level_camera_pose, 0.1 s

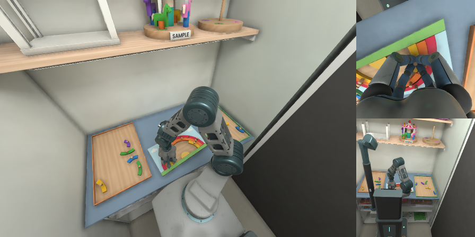R -58 745 341, 4 100 4, -82 1 58, 7, tips 0 -12 157, 12 0 157, 0 14 157, -14 0 157. Base. Camera 784, 0 73 69, 100 0 0
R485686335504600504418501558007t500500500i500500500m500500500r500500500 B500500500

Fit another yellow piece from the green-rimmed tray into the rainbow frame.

R485687335504600504418501557000t500505498i493500496m500492496r507500497
